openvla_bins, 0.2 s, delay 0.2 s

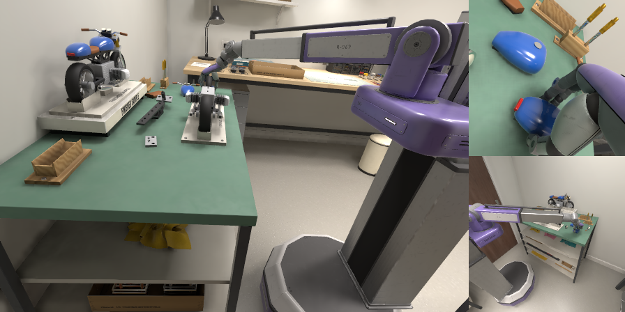R -139 -355 1271, -11 87 48, -99 -16 6, 43, tips 15 15 122, 24 72 123, 6 74 123, -8 28 67, -16 30 58. Base. Camera 1201, 11 -87 -48

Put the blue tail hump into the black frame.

120 122 93 128 127 127 77 128 128 128 128 128 128 128 128 128 128 128 128 128 128 128 128 128 128
